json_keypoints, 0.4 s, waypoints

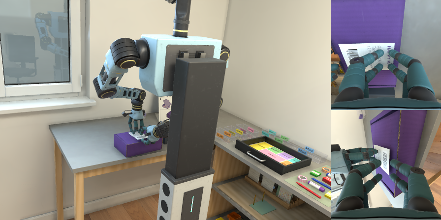R 303 -17 886, 85 2 -53, -53 -1 -85, 17, tips 19 -17 131, 19 17 131, -19 17 131, -19 -16 131. L 420 -17 872, 2 0 -100, 100 2 2, 9, tips 19 13 131, 19 -12 131, -19 -14 131, -19 13 131. Base. Camera -946 712 1542, 78 -53 -32, -53 -84 9
{"right": {"points": [201.0, -19.3, 949.2, 312.8, -17.1, 901.9, 293.3, -17.5, 870.3], "thumb": [18.5, -16.9, 130.6], "index": [18.6, 16.5, 130.9], "middle": [-18.6, 16.7, 131.0], "ring": [-18.6, -16.4, 130.6]}, "left": {"points": [417.8, -17.0, 992.1, 434.2, -16.7, 872.3, 405.0, -17.2, 871.9], "thumb": [18.7, 13.3, 130.7], "index": [18.6, -12.1, 130.7], "middle": [-18.6, -14.1, 130.8], "ring": [-18.6, 12.6, 130.7]}, "base": [0.0, 0.0, 0.000]}

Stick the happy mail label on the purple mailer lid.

{"right": {"points": [204.2, -20.3, 948.7, 316.5, -18.0, 902.0, 295.7, -18.5, 868.6], "thumb": [18.5, -18.9, 130.6], "index": [18.6, 18.5, 130.9], "middle": [-18.6, 18.7, 131.0], "ring": [-18.6, -18.3, 130.6]}, "left": {"points": [419.7, -14.8, 984.1, 439.0, -14.7, 864.2, 401.6, -15.3, 864.0], "thumb": [18.7, 21.0, 133.7], "index": [18.6, -13.2, 130.8], "middle": [-18.6, -13.9, 130.7], "ring": [-18.6, 20.8, 132.7]}, "base": [0.0, 0.1, 0.000]}
